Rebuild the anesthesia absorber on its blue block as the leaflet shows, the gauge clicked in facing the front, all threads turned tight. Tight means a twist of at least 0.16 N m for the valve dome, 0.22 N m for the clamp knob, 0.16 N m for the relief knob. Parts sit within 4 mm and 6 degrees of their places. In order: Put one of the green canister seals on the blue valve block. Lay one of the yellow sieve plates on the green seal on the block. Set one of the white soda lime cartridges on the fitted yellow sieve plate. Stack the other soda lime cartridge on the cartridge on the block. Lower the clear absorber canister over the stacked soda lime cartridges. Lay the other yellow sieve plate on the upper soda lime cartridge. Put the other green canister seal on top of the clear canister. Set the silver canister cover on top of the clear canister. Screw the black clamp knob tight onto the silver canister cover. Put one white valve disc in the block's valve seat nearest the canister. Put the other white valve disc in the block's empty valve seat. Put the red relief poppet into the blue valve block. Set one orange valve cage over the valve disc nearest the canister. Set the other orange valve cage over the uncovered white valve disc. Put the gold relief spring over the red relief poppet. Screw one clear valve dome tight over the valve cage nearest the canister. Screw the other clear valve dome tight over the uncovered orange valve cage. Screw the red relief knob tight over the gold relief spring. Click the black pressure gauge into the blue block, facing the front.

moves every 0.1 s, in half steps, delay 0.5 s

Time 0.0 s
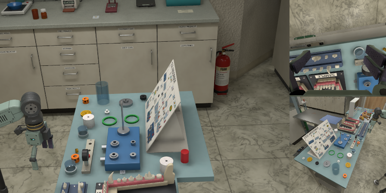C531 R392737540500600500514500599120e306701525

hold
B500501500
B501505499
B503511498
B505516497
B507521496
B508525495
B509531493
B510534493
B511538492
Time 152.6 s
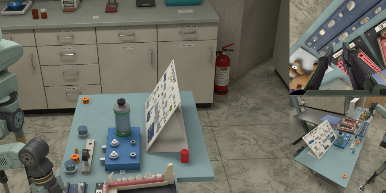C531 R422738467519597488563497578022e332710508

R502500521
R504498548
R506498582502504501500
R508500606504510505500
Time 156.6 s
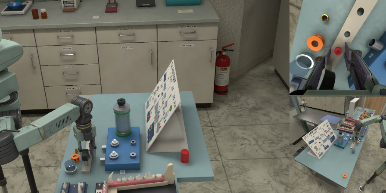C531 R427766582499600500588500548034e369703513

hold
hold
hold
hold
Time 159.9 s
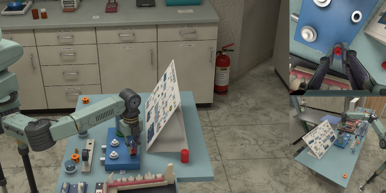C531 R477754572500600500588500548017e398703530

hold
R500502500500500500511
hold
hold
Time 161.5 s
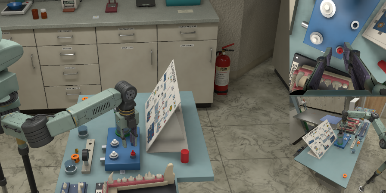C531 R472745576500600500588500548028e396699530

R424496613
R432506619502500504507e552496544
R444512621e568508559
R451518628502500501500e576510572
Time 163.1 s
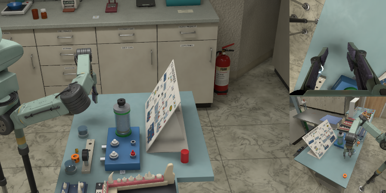C531 R419748669499600499588501548047e423693576

R485532556
R494528531
R499516512
hold
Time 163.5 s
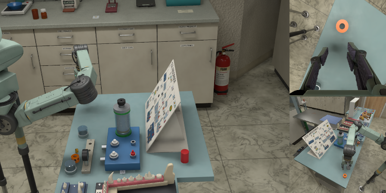C531 R411754694500600499588501548049e427698603

hold
hold
hold
R502516501
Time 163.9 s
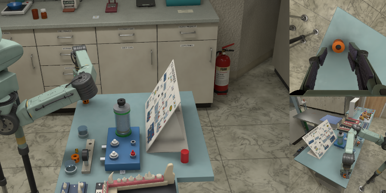C531 R408761705500600499588501548052e426701616

R502532501
R500538500
R500530500
R500516500
hold
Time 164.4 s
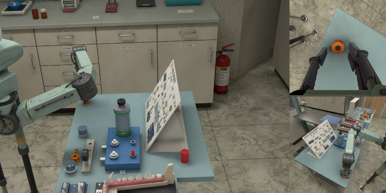C531 R408761705500600500588500548052e426702616

R500502500
R500500500500500500478
hold
hold
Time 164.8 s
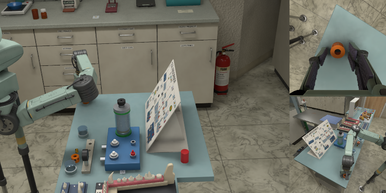C531 R408767705500600500588500548052e427705617

R500500500
hold
hold
hold
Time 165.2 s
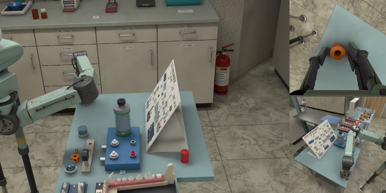C531 R408768705500600500588500548051e427705617

hold
R501482496
R505462484
R515448454
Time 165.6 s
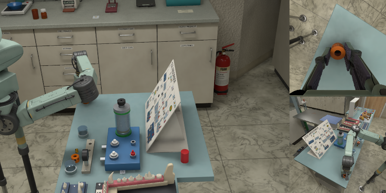C531 R408768705500600500588500548033e427705617

R526448419
R531452396
R533456387
R534460383
R535462378
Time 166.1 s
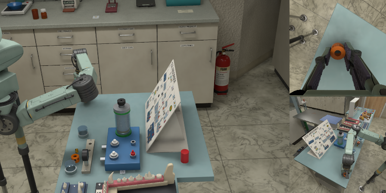C531 R409763703500600500588500548033e427703615

R535464381
R536464379
R536464379
R535464381e462514398
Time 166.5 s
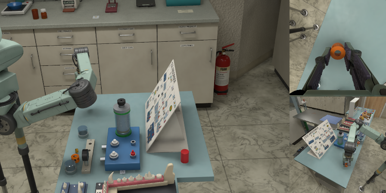C531 R415753681500600501588499548033e428698595

R536464379
R539468379e447510405
R543472377e430486410
R545480381e432488421
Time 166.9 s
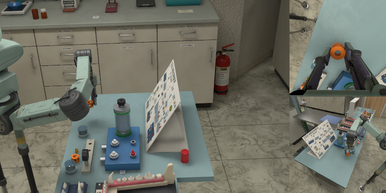C531 R423745656500600501588499548033e423697569

R555490384e436496432
R563506387e442498444
R572526399e459508459
R574540416
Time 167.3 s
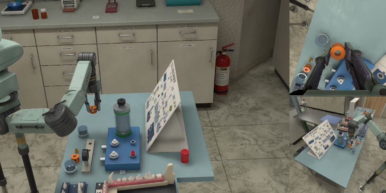C531 R430738632500600501588500548033e413700548

R569544432
R555542447e494512491
R536536469e492494497
R518528486498500499500e493488500
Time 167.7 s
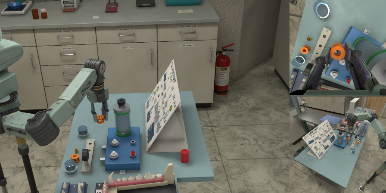C531 R442737608500600500588500548033e400698533

R508516496e497494500
hold
hold
hold
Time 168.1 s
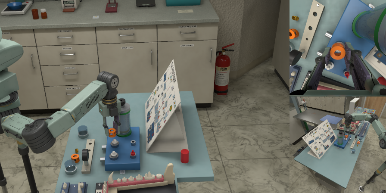C531 R455746594499600500588501548033e397703528

hold
R500502500
R500504500
R499508502
R499510502
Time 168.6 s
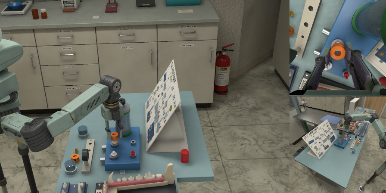C531 R457749593500600500588501548033e396701528

R498512499
R498512499
R500512500
R502512501
R500512500
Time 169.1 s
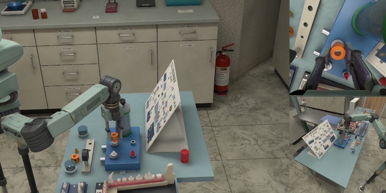C531 R457750593500600500588500548033e396702528

R500510500
R500510500
hold
hold
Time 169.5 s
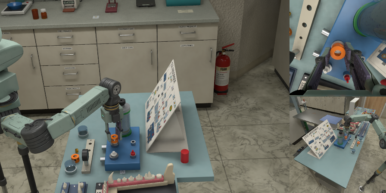C531 R456752593500600500588501548033e396703528

hold
R500500500500500500512
hold
hold
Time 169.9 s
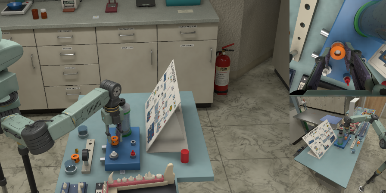C531 R456754593500600500588501548033e396704527

hold
hold
hold
R500490500
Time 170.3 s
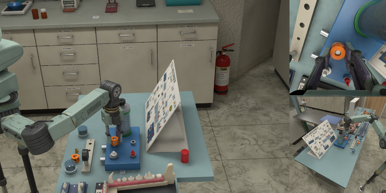C531 R456755593500600500588500548034e396704527

R500470500
R488460503500496500500
R465464506500490500500
R444476508500474500500
R440488510500452500500
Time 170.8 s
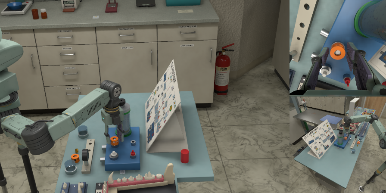C531 R456755593500600500588501548045e396704527

R432496511502436501500
R422498511500430503500
R417500507499430502508e468508476
R422504501500430500500e455490476
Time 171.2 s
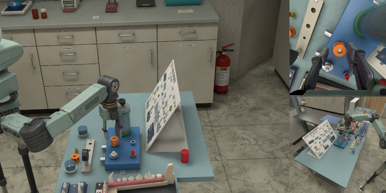C531 R453748594500600500586500551045e394701527

R422512486502428501500e442494471
R426520472500430503500e432506464
R435528456500430503500e425520460
R450534447502430501500e417518464
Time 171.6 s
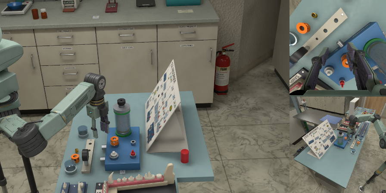C531 R439746596500600500559500581045e389704523

R464536448502440501500e423522469
R473538452499450502500e441532475
R483534467499462502500e465536483
R490530483499472502500e483530490
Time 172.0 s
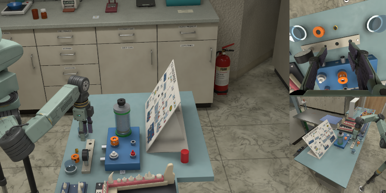C531 R423749593501600500512500599053e378704517

R496522492500484500500e494524495
Re498510499
R500502500
hold
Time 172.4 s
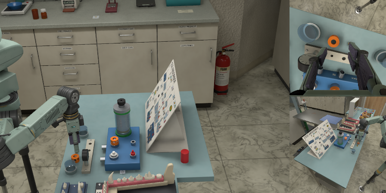C531 R414756583500600500469500595053e363709510

hold
R500516497
R500532497
R501536498
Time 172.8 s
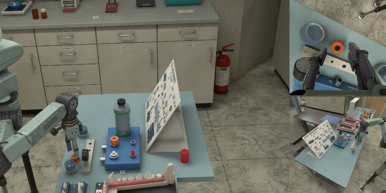C531 R413761580500600500456500590053e360714508

R500528500
R499516502
R500506500
hold
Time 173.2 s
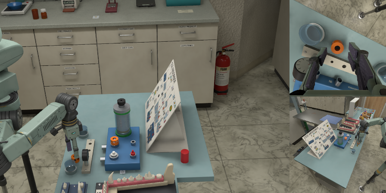C531 R413762580500600500456500590053e360714508

R500500500500500500478
hold
hold
hold
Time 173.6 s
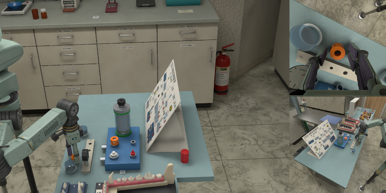C531 R413768580500600500456500590053e360718508

hold
hold
hold
hold
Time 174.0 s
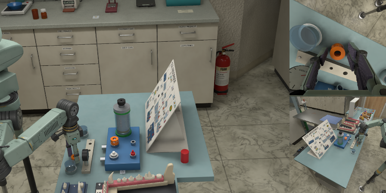C531 R413768580500600500456500590046e360718508

R502482501
R506464505500502500500
R526450522500506500500
R548446539500510500500
R575448537500512500500
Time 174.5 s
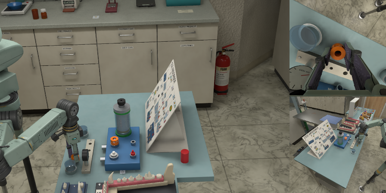C531 R413768580500600500456500590033e360718508

R593456520500512500500
R601464489500512500500
R601472463500514500500
R598478444501514498500
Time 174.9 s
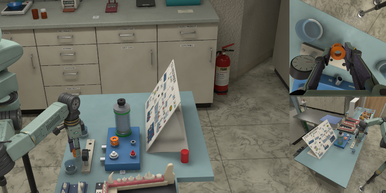C531 R417760583500600500459500591033e363714509

R590482440500514497500
R575486447500510497500
R562490454498506499500
R537504471
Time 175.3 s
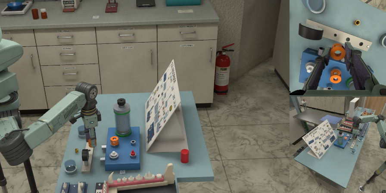C531 R435751585499600500467499594033e378706516

R519514484498502499500
R506514495
hold
hold
